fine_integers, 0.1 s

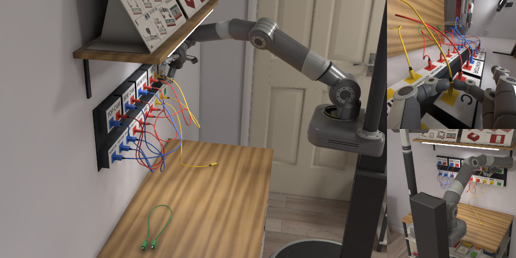R 778 168 1222, 6 89 -45, -6 45 89, 3, tips 0 -16 156, 30 98 175, 0 11 159, -30 98 176. Base. Camera -7 1846 1852, 32 -85 -42, -93 -36 1
77847,16776,122194,-284,26019,16019,331,0,-1555,15621,3034,9816,17543,0,1106,15896,-3034,9770,17552,0,0,0

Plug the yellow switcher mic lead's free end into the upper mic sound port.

78283,16521,122381,-270,25986,16020,0,0,140,14608,3034,9807,17550,0,-1718,13862,-3034,9732,17570,-1,0,-1
